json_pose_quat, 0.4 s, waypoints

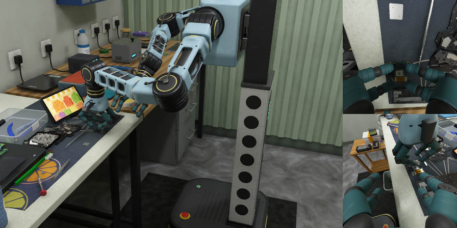R 337 280 816, 15 77 -62, 97 -23 -5, 80, tips 19 -48 131, 19 48 131, -19 48 131, -19 -48 131. L 409 368 769, 6 -10 -99, 100 3 6, 20, tips 19 18 109, 19 -18 109, -19 -18 109, -19 18 109. Camera -221 1430 1363, 29 -87 -41, -95 -32 1
{"right": {"position": [0.337, 0.280, 0.816], "rotation": [0.286, -0.712, -0.550, -0.329], "gripper": 0.080, "thumb": [0.019, -0.048, 0.131], "index": [0.019, 0.048, 0.131], "middle": [-0.019, 0.048, 0.131], "ring": [-0.019, -0.048, 0.131]}, "left": {"position": [0.409, 0.368, 0.769], "rotation": [0.057, 0.695, 0.716, -0.013], "gripper": 0.020, "thumb": [0.019, 0.018, 0.109], "index": [0.019, -0.018, 0.109], "middle": [-0.019, -0.018, 0.109], "ring": [-0.019, 0.018, 0.109]}}

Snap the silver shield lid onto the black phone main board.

{"right": {"position": [0.349, 0.337, 0.794], "rotation": [0.342, -0.691, -0.522, -0.364], "index": [0.019, 0.049, 0.131], "middle": [-0.019, 0.049, 0.131]}, "left": {"position": [0.402, 0.470, 0.769], "rotation": [-0.003, 0.703, 0.711, 0.024], "thumb": [0.019, 0.019, 0.109]}}
